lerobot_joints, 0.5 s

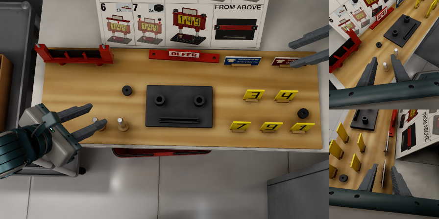R joints 73 46 -85 62 -58 72 -84, 698 -305 82, -3 62 -79, 100 0 -4, 40. L joints 40 59 -57 135 -131 61 25, 522 177 115, 46 -45 -76, -71 -71 0, 40. Torso joints 840. Base. Camera 314 -18 1040, 24 3 -97, 3 -100 -3
{"right_j1.pos": 72.7, "right_j2.pos": 45.9, "right_j3.pos": -84.6, "right_j4.pos": 62.0, "right_j5.pos": -58.3, "right_j6.pos": 72.3, "right_j7.pos": -83.7, "right_grip.pos": 31, "left_j1.pos": 40.4, "left_j2.pos": 58.7, "left_j3.pos": -56.8, "left_j4.pos": 135.1, "left_j5.pos": -131.2, "left_j6.pos": 61.4, "left_j7.pos": 25.3, "left_grip.pos": 31, "t1.pos": 839.6, "forward.pos": 0.0, "left.pos": 0.0, "turn_left.pos": 0.0}

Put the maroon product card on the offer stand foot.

{"right_j1.pos": 70.0, "right_j2.pos": 44.0, "right_j3.pos": -84.4, "right_j4.pos": 58.2, "right_j5.pos": -58.2, "right_j6.pos": 71.7, "right_j7.pos": -86.5, "right_grip.pos": 31, "left_j1.pos": 40.4, "left_j2.pos": 58.7, "left_j3.pos": -56.8, "left_j4.pos": 135.2, "left_j5.pos": -131.2, "left_j6.pos": 61.4, "left_j7.pos": 25.4, "left_grip.pos": 31, "t1.pos": 839.6, "forward.pos": -0.1, "left.pos": 0.0, "turn_left.pos": 0.0}
